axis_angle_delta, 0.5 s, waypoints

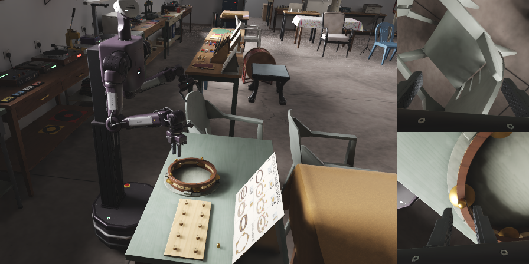R 413 -327 109, 0 0 -100, 76 -65 0, 28. L 399 319 195, 46 13 -88, -78 -41 -47, 110. Base. Camera 698 -1757 973, -11 89 -45, 99 14 3

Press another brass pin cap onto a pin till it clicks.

right position: -0.1 0.2 0.1; rotation: 0.12 0.22 -0.97 0.4
left position: -0.1 0.2 0.0
base: 1.6 -1.6 -1.1
